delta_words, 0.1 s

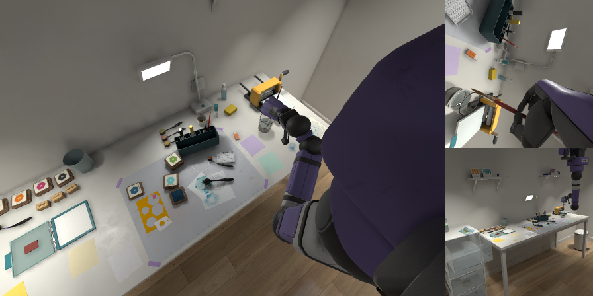R 226 611 591, 40 52 76, -89 2 46, 0, tips 18 38 104, 19 54 103, 7 33 77, -8 30 69, -18 31 62. Base. Head -122 58. Camera 976, 0 85 53, 100 0 0

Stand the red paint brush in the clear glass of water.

R left 1t500503498i500497498m500500499r500500499l501500501 B476498499 E501500
